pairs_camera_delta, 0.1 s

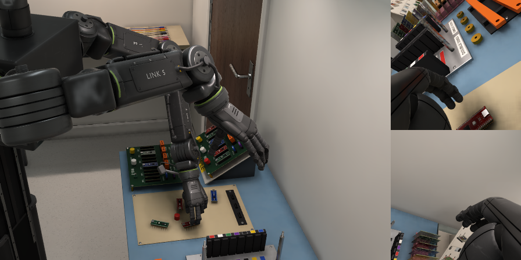R 80 49 893, -3 84 54, 97 16 -19, 81, tips 13 -10 103, 18 89 104, 3 90 105, -11 90 102, -24 88 86. L -14 264 1408, -3 85 53, -37 -50 78, 40, tips 12 -13 104, 20 -66 105, 5 -65 105, -8 -34 56, -18 -32 50. Base. Camera 1020, 3 -84 -54

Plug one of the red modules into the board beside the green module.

R: position x=+0 y=+0 z=+0 rotation rx=+0.1 ry=+0.0 rz=+0.0 | L: position x=+0 y=+0 z=+0 rotation rx=+0.0 ry=+0.0 rz=+0.0 grip=-1 thumb thumb_x=+0 thumb_y=-2 thumb_z=+0 index index_x=+0 index_y=+1 index_z=+0 middle middle_x=+0 middle_y=+1 middle_z=+0 ring ring_x=+0 ring_y=+0 ring_z=-1 little little_x=+0 little_y=+0 little_z=+0 | base forward=+0 left=+0 turn_left=+0.0
